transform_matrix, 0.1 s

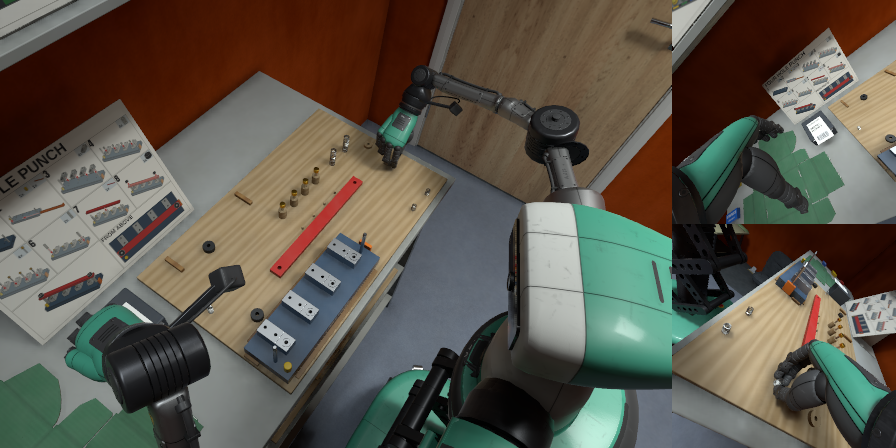R 504 -438 873, 0 1 -100, 1 100 1, 5, tips 15 36 125, 24 58 126, 6 54 126, -10 40 65, -22 39 59. L 491 338 1221, 0 0 -100, -100 0 0, 96, tips 15 12 123, 21 -106 124, 4 -106 125, -13 -107 122, -28 -104 102. Base. Camera 228 393 1813, 25 -50 -83, -83 -55 8
right matrix: -1.000 0.009 0.000 0.504 0.009 1.000 0.007 -0.438 0.000 0.007 -1.000 0.873; gripper: 0.005; thumb: 0.015 0.036 0.125; index: 0.024 0.058 0.126; middle: 0.006 0.054 0.126; ring: -0.010 0.040 0.065; little: -0.022 0.039 0.059
left matrix: -0.001 -1.000 0.001 0.491 -1.000 0.001 -0.001 0.338 0.001 -0.001 -1.000 1.221; gripper: 0.096; thumb: 0.015 0.012 0.123; index: 0.021 -0.106 0.124; middle: 0.004 -0.106 0.125; ring: -0.013 -0.107 0.122; little: -0.028 -0.104 0.102
base: 0.000 0.000 0.000

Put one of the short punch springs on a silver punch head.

right matrix: -1.000 0.009 0.000 0.504 0.009 1.000 0.007 -0.438 0.000 0.007 -1.000 0.880; gripper: 0.000; thumb: 0.016 0.044 0.123; index: 0.023 0.054 0.125; middle: 0.006 0.050 0.125; ring: -0.010 0.040 0.063; little: -0.021 0.039 0.057
left matrix: -0.001 -1.000 0.001 0.491 -1.000 0.001 -0.002 0.338 0.002 -0.001 -1.000 1.221
